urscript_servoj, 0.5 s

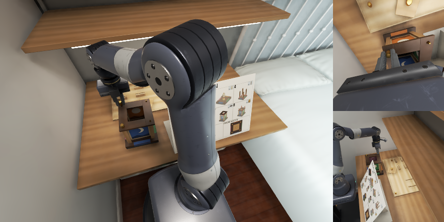R joints -29 25 80 0 74 29, 448 218 194, 0 1 -100, 1 -100 -1, 15. Torso joints 388. Base. Camera 12 134 655, 58 -17 -80, -28 -96 0
servoj([-0.5081, 0.4365, 1.4024, 0.0063, 1.2979, 0.4991])
rq_move(221)
set_torso([0.388])
set_base([0.000, 0.000, 0.0000])

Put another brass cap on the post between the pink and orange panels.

servoj([-0.5084, 0.4427, 1.4155, 0.0060, 1.2771, 0.4994])
rq_move(255)
